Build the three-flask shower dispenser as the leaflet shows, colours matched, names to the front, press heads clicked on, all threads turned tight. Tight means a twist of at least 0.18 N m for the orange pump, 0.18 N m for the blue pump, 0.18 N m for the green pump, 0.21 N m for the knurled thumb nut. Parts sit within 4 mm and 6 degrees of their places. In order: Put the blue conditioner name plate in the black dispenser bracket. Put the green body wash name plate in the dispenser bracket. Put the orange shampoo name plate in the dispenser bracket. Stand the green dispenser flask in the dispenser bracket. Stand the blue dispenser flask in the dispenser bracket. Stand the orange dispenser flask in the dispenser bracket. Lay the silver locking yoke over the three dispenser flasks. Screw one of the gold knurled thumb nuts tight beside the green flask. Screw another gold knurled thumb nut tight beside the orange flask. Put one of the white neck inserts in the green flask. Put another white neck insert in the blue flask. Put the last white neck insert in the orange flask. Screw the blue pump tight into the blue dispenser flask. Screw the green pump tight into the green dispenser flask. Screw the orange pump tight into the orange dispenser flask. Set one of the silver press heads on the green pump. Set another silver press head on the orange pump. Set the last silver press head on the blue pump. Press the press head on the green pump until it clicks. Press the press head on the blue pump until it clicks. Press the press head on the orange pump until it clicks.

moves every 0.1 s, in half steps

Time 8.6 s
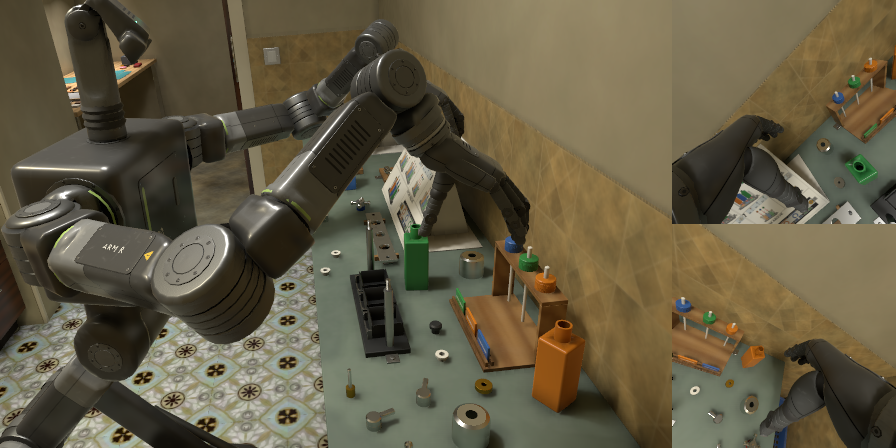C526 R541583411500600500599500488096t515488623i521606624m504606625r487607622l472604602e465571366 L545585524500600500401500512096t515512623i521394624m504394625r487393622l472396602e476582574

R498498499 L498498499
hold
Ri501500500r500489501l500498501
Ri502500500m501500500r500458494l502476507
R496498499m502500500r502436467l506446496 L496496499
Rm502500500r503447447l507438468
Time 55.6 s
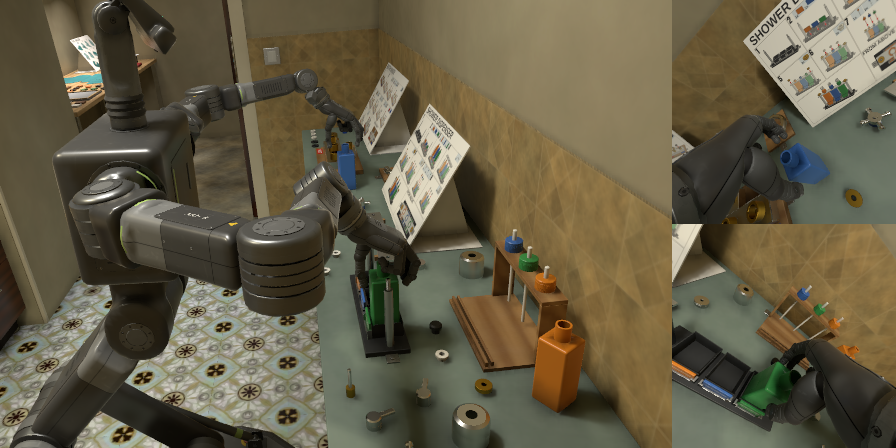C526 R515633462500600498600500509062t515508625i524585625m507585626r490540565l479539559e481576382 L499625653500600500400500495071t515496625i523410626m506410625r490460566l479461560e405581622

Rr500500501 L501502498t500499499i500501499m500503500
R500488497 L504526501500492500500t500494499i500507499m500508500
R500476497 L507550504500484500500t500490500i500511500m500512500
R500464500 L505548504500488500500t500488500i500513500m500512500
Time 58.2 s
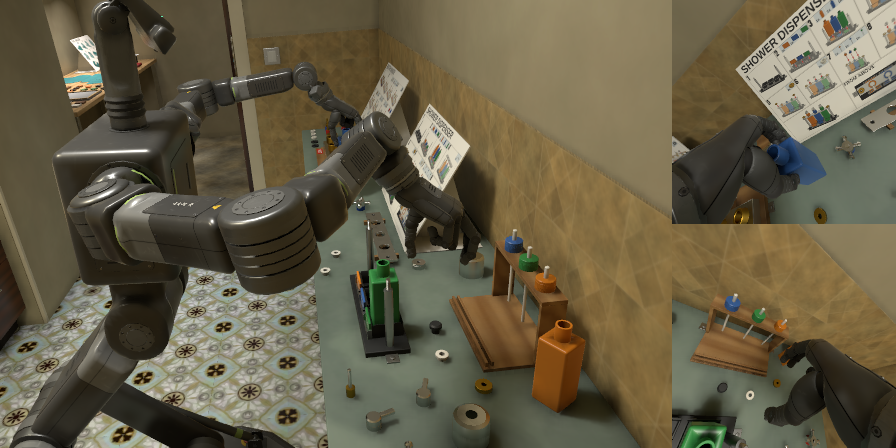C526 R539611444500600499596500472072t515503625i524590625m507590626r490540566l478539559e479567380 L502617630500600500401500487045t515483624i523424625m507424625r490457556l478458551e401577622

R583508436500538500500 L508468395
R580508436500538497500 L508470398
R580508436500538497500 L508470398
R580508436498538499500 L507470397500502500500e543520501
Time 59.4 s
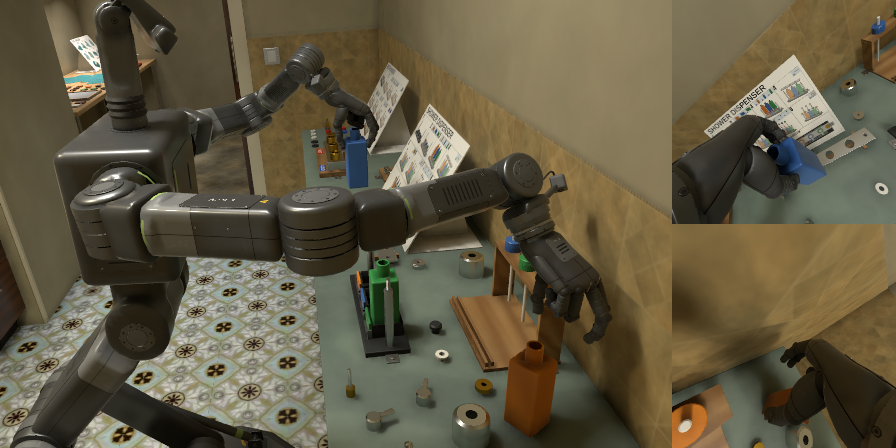C526 R578625414500600500561500420072t515503625i524590625m507590626r490540566l478539559e490575400 L507598564500600500401500489045t515483624i523424625m507424625r490457556l478458551e439589614

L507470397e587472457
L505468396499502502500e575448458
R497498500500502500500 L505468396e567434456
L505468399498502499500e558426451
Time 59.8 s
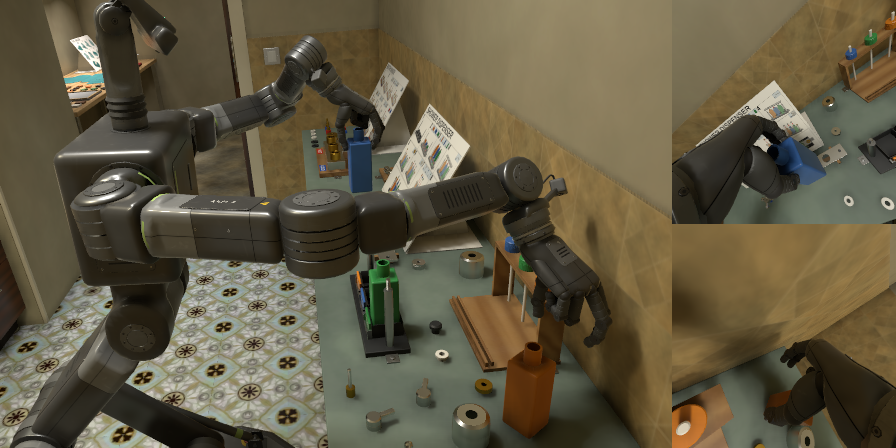C526 R579626414500600500560500420072t515503625i524590625m507590626r490540566l478539559e491575401 L509592541499600500401499490045t515483624i523424625m507424625r490457556l478458551e456579604

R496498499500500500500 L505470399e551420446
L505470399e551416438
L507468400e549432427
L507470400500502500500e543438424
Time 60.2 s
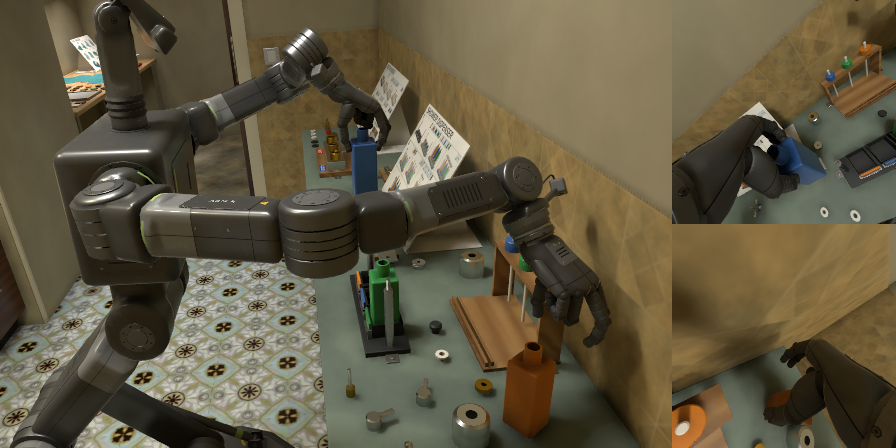C526 R578626414500600500560500420072t515503625i524590625m507590626r490540566l478539559e490575400 L510586520500600500400500490045t515483624i523424625m507424625r490457556l478458551e467562590

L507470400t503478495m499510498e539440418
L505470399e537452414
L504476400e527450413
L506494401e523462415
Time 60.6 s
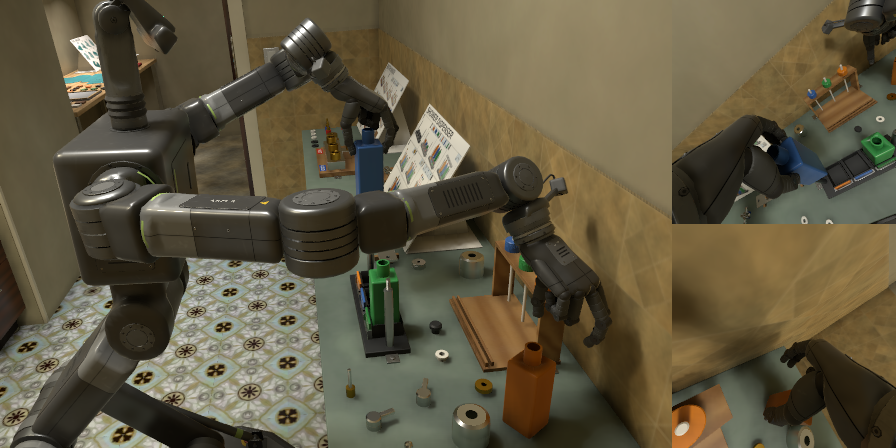C526 R578626414500600500560500420072t515503625i524590625m507590626r490540566l478539559e490575400 L512581497499600501400499491045t516483624i523423625m506424625r490457556l478458551e474550571

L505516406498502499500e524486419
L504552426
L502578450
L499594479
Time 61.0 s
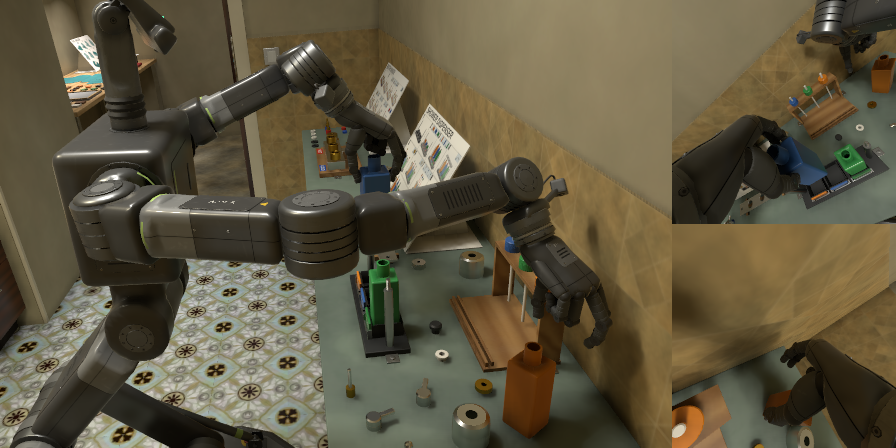C526 R578626413500600500560500420072t515503625i524590625m507590626r490540566l478539559e490575400 L513591480499600500400499492045t516483624i523423625m506424625r490457556l478458551e480552557

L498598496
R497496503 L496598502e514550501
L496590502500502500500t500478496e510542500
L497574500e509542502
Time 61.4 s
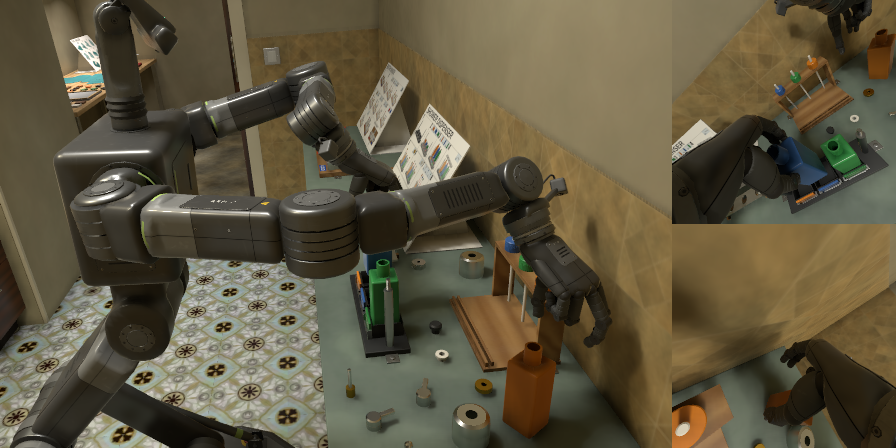C526 R578626414500600500560500420072t515503625i524590625m507590626r490540566l478539559e491576400 L513612480500600500400500493045t516483624i523423625m506424625r490457556l478458551e483562557

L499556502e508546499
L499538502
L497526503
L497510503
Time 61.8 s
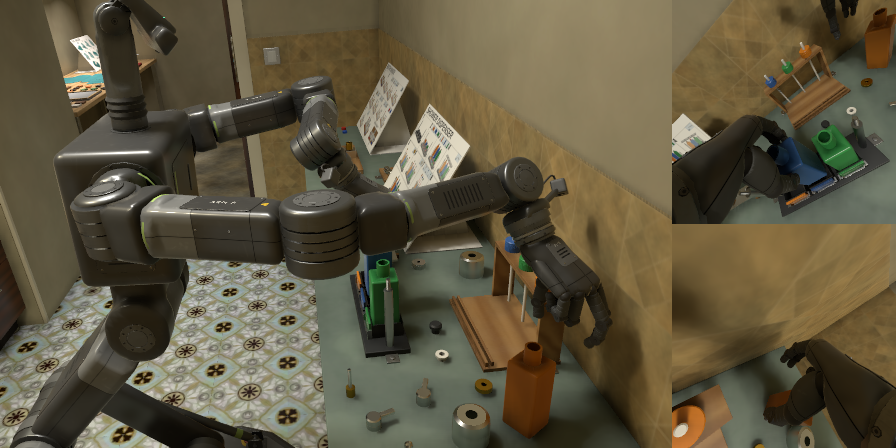C526 R578626413500600500560500420072t515503625i524590625m507590626r490540566l478539559e490576400 L513621479499600500400499493045t515483624i523423625m506423625r490457556l478458551e484569557

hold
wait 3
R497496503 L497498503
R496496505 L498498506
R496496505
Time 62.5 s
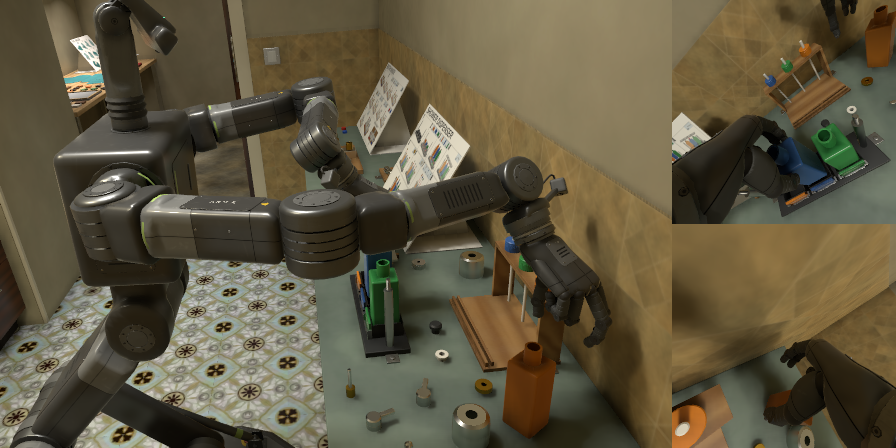C526 R578626414500600500560500420072t515503625i524590625m507590626r490540566l478539559e491575401 L513622480500600500400500493045t515483624i523423625m506423625r490457556l478458551e484570558

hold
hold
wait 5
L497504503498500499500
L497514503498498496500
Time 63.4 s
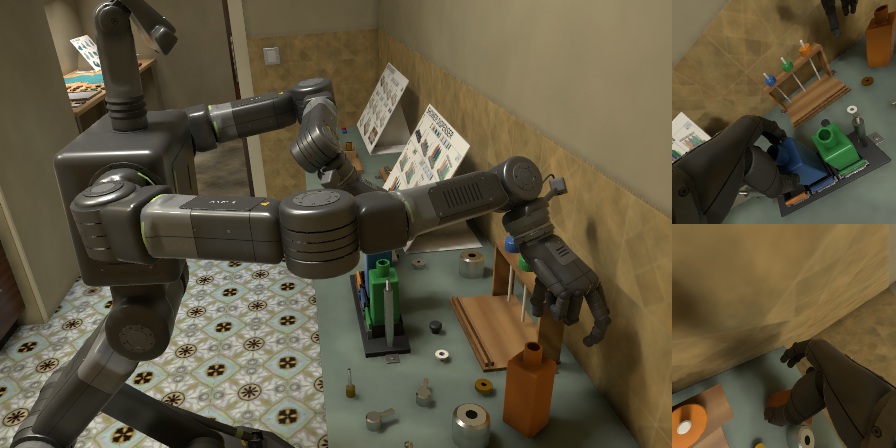C526 R578626414500600500560500420072t515503625i524590625m507590626r490540566l478539559e491575401 L513623480500600500400500493045t515483624i523423625m506423625r490457556l478458551e484570558

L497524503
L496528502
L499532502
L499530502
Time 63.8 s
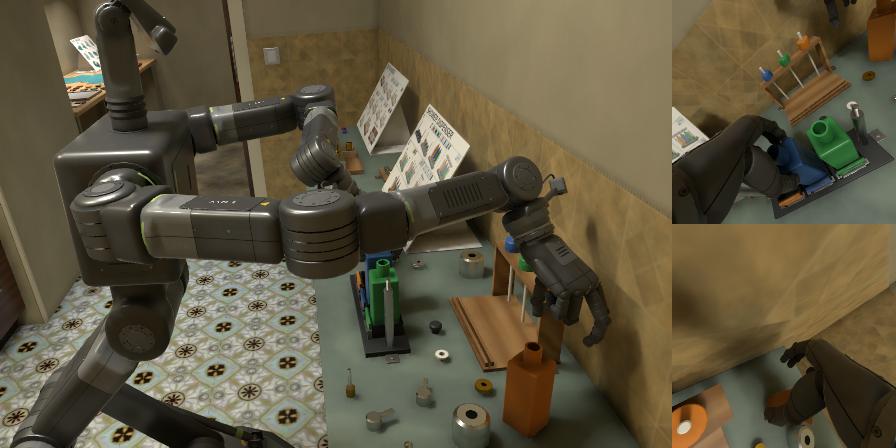C526 R578626414500600500560500420072t515503625i524590625m507590626r490540566l478539559e491575401 L513630480501600500400501492045t515483624i523423625m506423625r490457556l478458551e484574558

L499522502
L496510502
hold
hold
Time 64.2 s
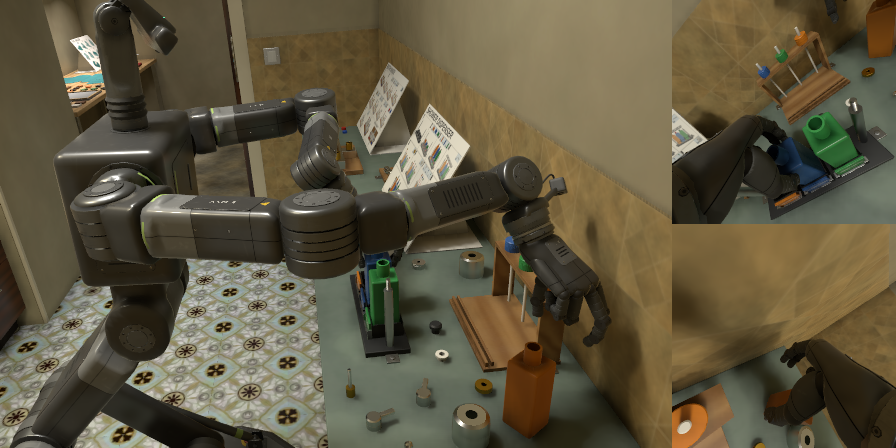C526 R578626414500600500560500420072t515503625i524590625m507590626r490540566l478539559e491575401 L513633480501600500400501492045t515483624i523423625m506423625r490457556l478458551e484576558

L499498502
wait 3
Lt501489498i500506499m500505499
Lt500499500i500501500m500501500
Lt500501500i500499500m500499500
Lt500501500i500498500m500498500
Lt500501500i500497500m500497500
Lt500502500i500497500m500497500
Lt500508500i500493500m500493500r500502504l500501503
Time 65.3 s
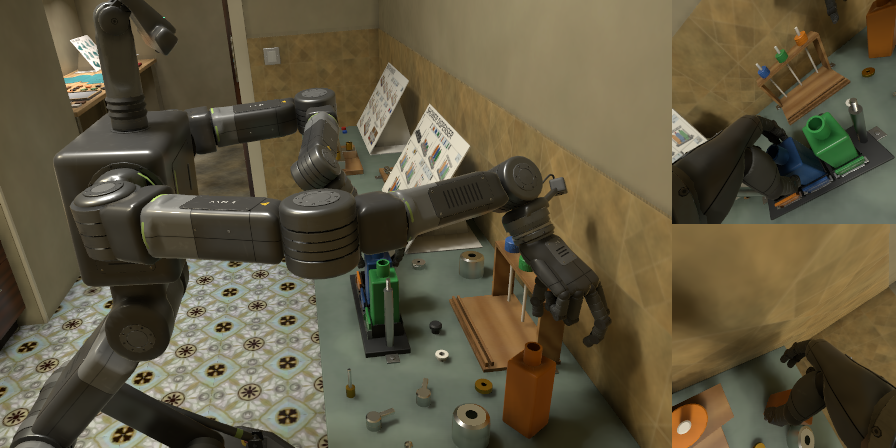C526 R578626414500600500560500420072t515503625i524590625m507590626r490540566l478539559e491575401 L513633480501600500400501492052t515486625i524420625m506420625r490457556l478458551e484576558

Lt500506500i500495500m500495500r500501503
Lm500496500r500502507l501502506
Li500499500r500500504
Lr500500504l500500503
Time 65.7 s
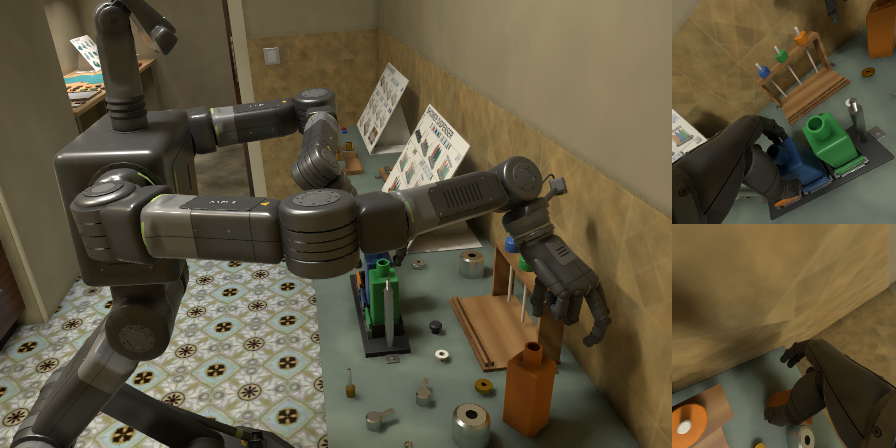C526 R578626414500600500560500420072t515503625i524590625m507590626r490540566l478539559e491575401 L513633480501600500400501492062t515492625i524415625m506415625r490459562l479461557e484576558

Lr500500502l500500502
Lr500500502l500500502
hold
Lr500501501
R490496497 L499486502t500502500i500497500m500497500r500501501
R477496487 L499468502
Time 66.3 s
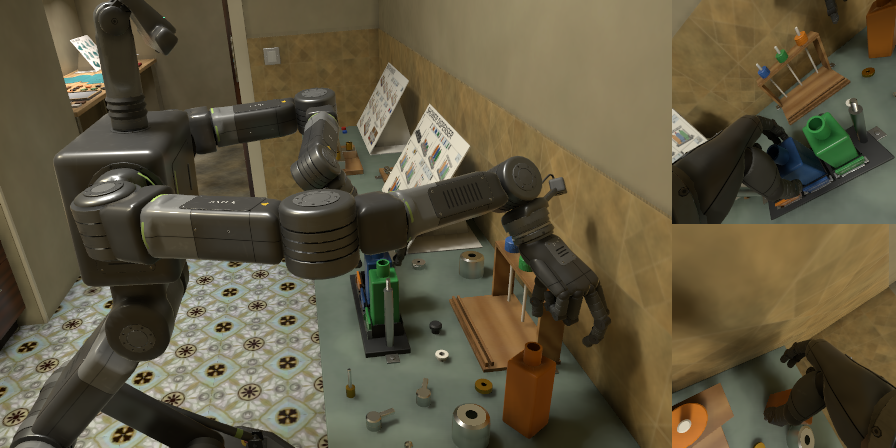C526 R578626414500600500560500420072t515503625i524590625m507590626r490540566l478539559e490575400 L513632480501600500400501492063t515492624i524414625m506414625r490459565l478461559e484576558

R465496474500498500500 L497448503t500502500m500498500r500501501e496468505
R452496464500496500500 L496430502e495458506
R446496461500496500500 L498416512e491456514
R451498465 L500408528e486452527
